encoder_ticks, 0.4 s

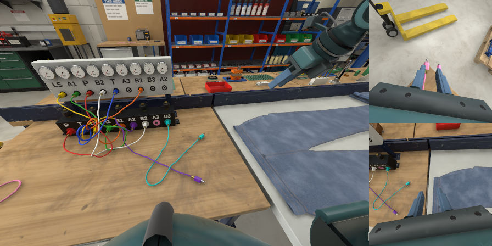R joints 117 78 -85 107 96 -88 16, 459 -372 301, 51 13 -85, 25 -97 1, 32. L joints 91 101 -99 83 55 -92 109, 221 754 80, -33 52 -79, 83 56 2, 26. Torso joints 336. Base. Camera 114 -13 455, 77 -11 -63, -15 -99 0
3377,2936,1086,3270,3139,1049,2235,32,3083,3193,918,2992,2669,997,3284,26,336,0,0,2048

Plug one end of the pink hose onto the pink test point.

3377,2936,1086,3270,3138,1049,2235,32,3057,3181,877,2944,2697,1047,3322,26,336,0,0,2048
